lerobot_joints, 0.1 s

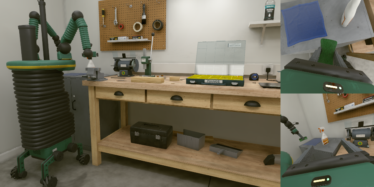R joints 98 30 2 139 52 92 7, 252 -339 892, 85 52 -7, 52 -85 2, 110. L joints -8 2 -8 131 11 25 145, 458 179 844, 38 -7 -92, -41 -90 -10, 48. Torso joints 706. Base. Camera -1412 -1592 879, 90 40 -17, 41 -91 -1
{"right_j1.pos": 98.0, "right_j2.pos": 30.4, "right_j3.pos": 1.5, "right_j4.pos": 139.4, "right_j5.pos": 51.9, "right_j6.pos": 91.7, "right_j7.pos": 7.3, "right_grip.pos": 100, "left_j1.pos": -7.9, "left_j2.pos": 1.9, "left_j3.pos": -8.4, "left_j4.pos": 130.8, "left_j5.pos": 10.9, "left_j6.pos": 25.4, "left_j7.pos": 144.8, "left_grip.pos": 43, "t1.pos": 705.8, "forward.pos": 0.0, "left.pos": 0.0, "turn_left.pos": 0.0}

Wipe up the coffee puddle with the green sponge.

{"right_j1.pos": 97.7, "right_j2.pos": 30.5, "right_j3.pos": 1.7, "right_j4.pos": 139.3, "right_j5.pos": 52.3, "right_j6.pos": 91.4, "right_j7.pos": 7.5, "right_grip.pos": 100, "left_j1.pos": -7.9, "left_j2.pos": 2.3, "left_j3.pos": -8.4, "left_j4.pos": 130.3, "left_j5.pos": 10.9, "left_j6.pos": 25.4, "left_j7.pos": 145.0, "left_grip.pos": 42, "t1.pos": 705.8, "forward.pos": -50.2, "left.pos": 8.2, "turn_left.pos": 0.0}
